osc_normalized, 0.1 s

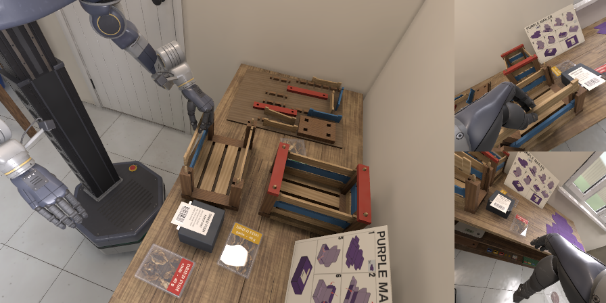R 357 -235 193, 0 0 -100, 100 0 0, 96, tips 15 -12 123, 21 106 124, 4 106 125, -13 107 122, -28 104 102. L 460 181 202, 9 -25 -96, -97 -22 -4, 3, tips 15 -37 125, 22 -56 126, 5 -54 125, -13 -51 122, -28 -51 110. Base. Camera 841 -274 826, -31 54 -78, 82 57 6

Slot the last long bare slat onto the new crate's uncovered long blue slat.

[0.000, 0.000, 0.000, 0.000, 0.000, 0.000, -1.00, 0.000, 0.000, 0.000, 0.000, 0.000, 0.000, 0.000, 0.000, 0.000, 0.000, 0.000, 0.000, 0.000, 0.000, 0.000, 0.001, 0.005, -0.047, -0.007, -0.028, 0.000, 1.00, 0.000, 0.000, 0.000, 0.000, 0.000, 0.000, 0.000, 0.000, 0.000, 0.000, 0.000, 0.000, 0.000, 0.000, 0.000, 0.000, 0.000, 0.000]
